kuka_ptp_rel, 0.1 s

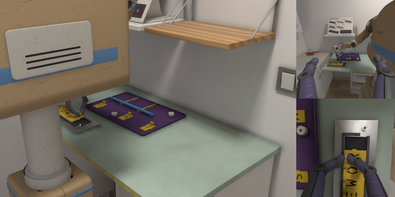R joints 36 5 13 46 -60 -102 -42, 388 -322 38, -26 -8 -96, 1 100 -8, 1, tips 0 -9 146, 0 9 146. L joints -13 52 39 131 -66 50 152, 249 232 444, 12 -99 -7, -99 -12 2, 126, tips 0 75 146, 0 -74 147. Torso joints 724. Base. Camera -781 311 614, 70 -61 -37, -66 -75 -1

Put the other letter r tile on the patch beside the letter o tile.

R: PTP_REL {A1 1.27, A2 0.75, A3 -0.02, A4 -3.00, A5 1.24, A6 1.44, A7 -1.87}
R: GRIP(0.0)
